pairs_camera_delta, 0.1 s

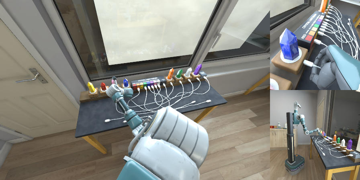R -63 33 845, -9 30 95, 98 -16 15, 0, tips 17 36 106, 19 54 106, 7 44 64, -9 41 57, -21 40 52. Base. Head -58 48. Camera 694, 0 -67 -74

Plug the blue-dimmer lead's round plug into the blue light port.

position x=-3 y=-10 z=+4 rotation rx=+0.3 ry=-0.2 rz=-0.1 grip=+1 thumb thumb_x=+0 thumb_y=+2 thumb_z=-1 index index_x=+1 index_y=-3 index_z=+0 middle middle_x=+0 middle_y=+1 middle_z=+0 ring ring_x=-1 ring_y=+2 ring_z=+0 little little_x=+0 little_y=+0 little_z=+0 | base forward=+0 left=+0 turn_left=+0.0
